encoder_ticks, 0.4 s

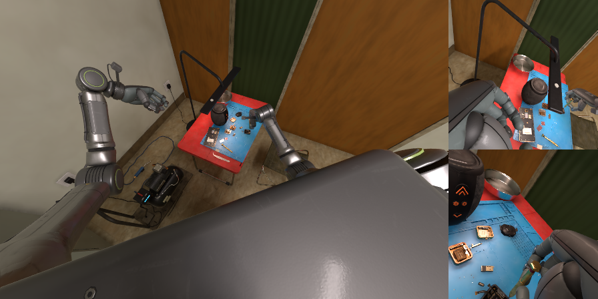R joints 16 19 89 5 -70 25, 662 -401 59, 0 1 -100, 94 -33 0, 0, tips 22 44 127, 23 64 129, 8 54 74, -12 51 67, -26 50 60. L joints 45 10 84 58 -102 35, 662 51 341, -54 -60 -60, -84 38 38, 11, tips 21 -35 128, 21 -76 130, 8 -51 88, -12 -48 78, -26 -46 71. Torso joints 531. Camera 119 -24 804, 49 -17 -85, -33 -94 0
2227,2262,3060,2103,1252,2329,0,22,44,127,23,64,129,8,54,74,-12,51,67,-26,50,60,2555,2164,3009,2710,883,2447,11,21,-35,128,21,-76,130,8,-51,88,-12,-48,78,-26,-46,71,531

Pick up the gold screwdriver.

2247,2212,3051,1931,1163,2546,0,22,52,123,24,57,125,8,53,75,-12,51,67,-26,50,60,2555,2164,3009,2710,883,2447,11,21,-35,128,21,-76,129,8,-51,88,-12,-48,78,-25,-46,70,531
